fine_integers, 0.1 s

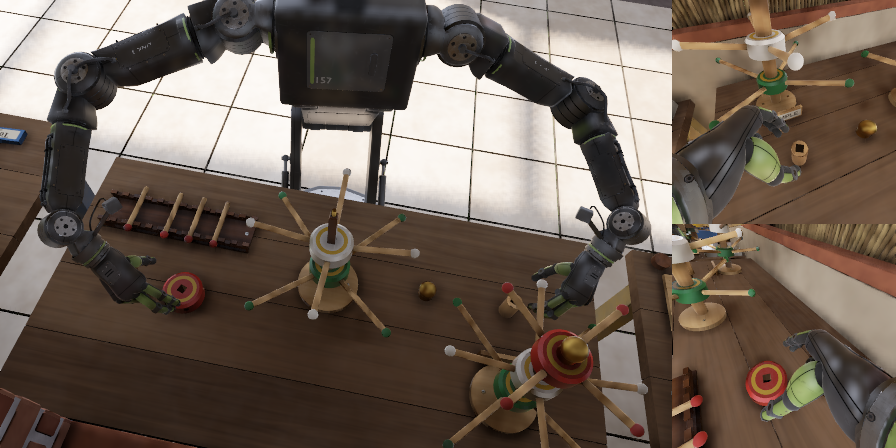R 455 -369 96, -27 43 -86, 84 54 1, 96, tips 15 -12 123, 24 106 124, 6 106 125, -10 40 66, -21 39 59. L 451 427 106, -13 -50 -86, -98 22 1, 56, tips 15 -11 125, 24 -82 126, 6 -82 125, -10 -40 66, -21 -39 60. Base. Camera 893 -44 1073, -52 3 -85, -2 100 5
45503,-36903,9626,-12765,-23258,-3588,9600,1513,-1245,12280,2411,10562,12408,633,10588,12544,-950,3973,6612,-2128,3892,5948,45086,42724,10609,16760,-20867,4463,5606,1506,-1121,12463,2359,-8219,12559,617,-8236,12511,-965,-4024,6635,-2085,-3926,5952,0,0,0

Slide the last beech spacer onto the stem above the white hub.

45511,-36902,9621,-12761,-23250,-3590,9600,1519,-1257,12277,2404,10525,12384,629,10604,12543,-955,3971,6619,-2109,3894,5958,45366,41752,8910,16754,-20860,4464,5625,1510,-1104,12462,2358,-8239,12560,615,-8242,12507,-1048,-4029,6591,-2124,-3867,5881,1,-1,0
